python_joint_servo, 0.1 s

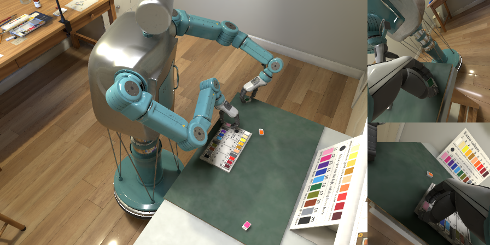R joints 57 -2 -87 94 12 -105 99, 409 70 36, 0 0 -100, 97 -24 0, 38, tips 15 20 124, 20 74 125, 4 73 126. L joints 74 34 -83 53 108 -95 -127, 479 274 25, 0 1 -100, 80 60 0, 30, tips 15 -26 125, 21 -71 125, 4 -71 125. Torso joints 295. Base. Camera 446 -887 1102, -17 64 -75, 96 27 1
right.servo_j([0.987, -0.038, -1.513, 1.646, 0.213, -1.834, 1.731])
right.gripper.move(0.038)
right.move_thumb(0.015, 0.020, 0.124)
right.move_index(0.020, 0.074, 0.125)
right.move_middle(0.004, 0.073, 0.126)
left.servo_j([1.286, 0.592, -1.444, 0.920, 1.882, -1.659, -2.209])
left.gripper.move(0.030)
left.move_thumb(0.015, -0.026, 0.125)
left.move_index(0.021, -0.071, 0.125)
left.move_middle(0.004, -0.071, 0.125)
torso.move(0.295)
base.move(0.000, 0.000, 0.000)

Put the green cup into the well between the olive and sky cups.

right.servo_j([1.038, -0.038, -1.531, 1.673, 0.270, -1.856, 1.762])
right.gripper.move(0.027)
right.move_thumb(0.015, 0.026, 0.124)
right.move_index(0.021, 0.065, 0.125)
right.move_middle(0.004, 0.067, 0.125)
left.servo_j([1.285, 0.591, -1.444, 0.919, 1.882, -1.658, -2.210])
left.gripper.move(0.012)
left.move_thumb(0.017, -0.048, 0.118)
left.move_index(0.020, -0.056, 0.121)
left.move_middle(0.004, -0.063, 0.122)
